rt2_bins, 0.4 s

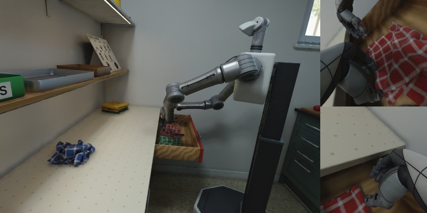R 723 -254 760, 10 15 -98, 85 -53 1, 40, tips 14 23 135, 25 79 135, 6 78 136, -11 79 132. L 645 -69 738, 16 -1 -99, -44 89 -9, 44, tips 14 -21 134, 25 -81 136, 7 -81 135, -11 -81 131. Base. Camera 54 1237 1313, 42 -87 -26, -89 -46 7

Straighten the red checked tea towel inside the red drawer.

0 128 128 127 129 129 125 157 128 128 128 128 128 128 128 128 128 128 128 128 128 128 126 128 128 128 148 128 128 128 128 128 128 128 128 128 128 128 128 128 128 128
